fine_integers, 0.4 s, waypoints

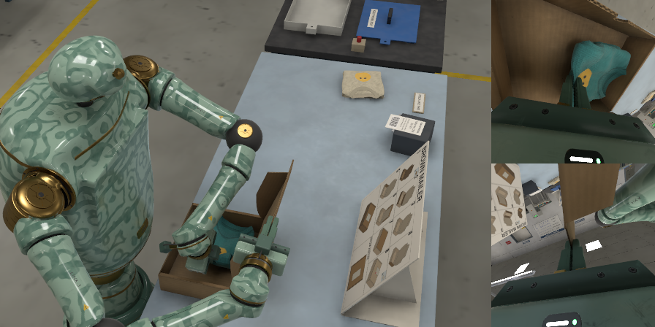R 497 -14 304, -5 100 1, -99 -5 15, 2. L 307 47 47, -2 48 -88, -4 88 48, 5. Base. Camera 775 -978 1366, -25 71 -66, 95 32 -1
49731,-1439,30367,-11673,12964,13609,199,30748,4676,4653,647,-30338,-7804,526,0,0,0

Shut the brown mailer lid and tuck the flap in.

49718,-1426,30322,-11682,12997,13629,25,30816,2914,4560,623,-30391,-7434,319,12,-21,0
